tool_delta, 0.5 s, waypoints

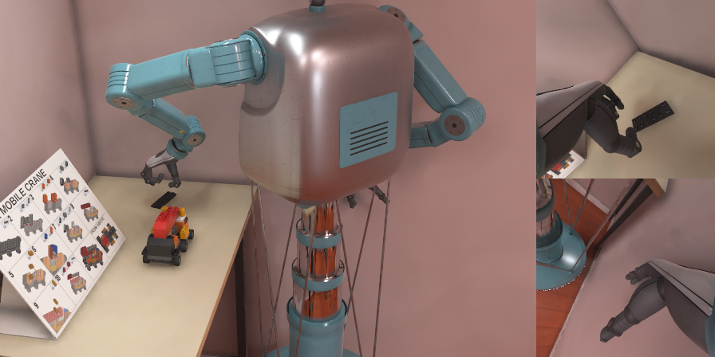R 298 994 1808, 41 91 -5, -78 38 51, 96, tips 15 -12 123, 21 106 124, 4 106 125. L -321 922 1776, -1 100 -1, 98 1 -22, 26, tips 16 -18 106, 16 -75 108, 6 -44 74. Base. Camera 982, 0 45 89, 100 1 0

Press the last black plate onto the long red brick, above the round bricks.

R500500500t500500500i500500500 L499502521500501522500t500500500i499500500m500500500 B500500500
